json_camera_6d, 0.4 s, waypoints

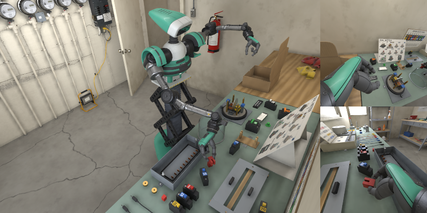R 264 273 1067, 25 97 -4, -95 24 -22, 9, tips 15 29 124, 15 63 125, 7 44 67, -10 40 59, -21 40 53. L 643 -378 1450, -39 92 -2, -77 -31 56, 15, tips 15 -26 125, 15 -68 126, 6 -43 74, -10 -40 66, -21 -39 59. Base. Camera 912, -9 -82 -57
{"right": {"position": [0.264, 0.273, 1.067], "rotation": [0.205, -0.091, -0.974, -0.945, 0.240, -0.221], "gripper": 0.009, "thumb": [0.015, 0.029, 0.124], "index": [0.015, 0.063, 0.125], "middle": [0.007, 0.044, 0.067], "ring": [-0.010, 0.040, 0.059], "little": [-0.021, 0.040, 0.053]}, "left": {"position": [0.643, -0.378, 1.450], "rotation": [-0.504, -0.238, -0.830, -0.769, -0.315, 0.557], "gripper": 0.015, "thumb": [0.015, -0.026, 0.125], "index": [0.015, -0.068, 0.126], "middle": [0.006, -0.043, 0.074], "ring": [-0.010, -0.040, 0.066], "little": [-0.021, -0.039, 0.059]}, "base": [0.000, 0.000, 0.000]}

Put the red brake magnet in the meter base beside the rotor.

{"right": {"position": [0.282, 0.227, 1.056], "rotation": [0.316, -0.131, -0.939, -0.882, 0.324, -0.342], "gripper": 0.000, "thumb": [0.017, 0.046, 0.119], "index": [0.018, 0.046, 0.119], "middle": [0.007, 0.045, 0.063], "ring": [-0.010, 0.042, 0.056], "little": [-0.021, 0.041, 0.052]}, "left": {"position": [0.643, -0.379, 1.450], "rotation": [-0.504, -0.238, -0.830, -0.769, -0.315, 0.557], "gripper": 0.015, "thumb": [0.015, -0.025, 0.124], "index": [0.016, -0.068, 0.126], "middle": [0.007, -0.043, 0.073], "ring": [-0.010, -0.041, 0.066], "little": [-0.021, -0.039, 0.059]}, "base": [0.000, 0.000, 0.000]}
